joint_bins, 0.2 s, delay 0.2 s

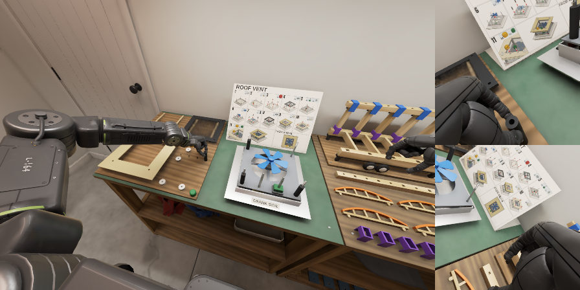R joints 104 78 -92 91 104 -66 -17, 525 -406 228, 0 0 -100, 87 50 -1, 24, tips 13 14 105, 13 65 106, 5 37 62, -8 33 56, -18 32 50. L joints 100 54 -123 99 77 -24 53, 571 201 59, -5 -36 -93, -99 14 0, 4, tips 13 -27 105, 13 -51 106, 6 -37 57, -8 -34 51, -18 -33 46. Torso joints 726. Base. Camera 134 21 542, 71 19 -68, 26 -97 0

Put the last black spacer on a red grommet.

128 128 128 128 128 128 128 77 128 128 128 128 128 128 128 128 128 128 128 128 128 128 128 136 114 138 129 128 113 144 0 128 128 128 128 128 128 128 128 128 128 128 128 128 128 128 128 128 128 128
